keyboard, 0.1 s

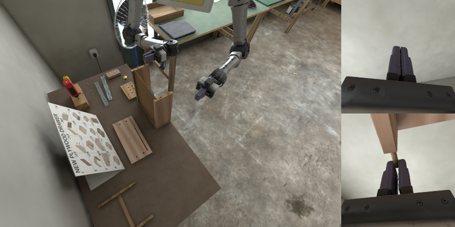R -107 575 716, -83 0 -56, 56 0 -83, 6. L 160 580 464, -66 0 -76, 76 0 -66, 0. Base. Camera 1700, 4 85 53, 100 -5 0

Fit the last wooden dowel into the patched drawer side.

R> x6 L> z5
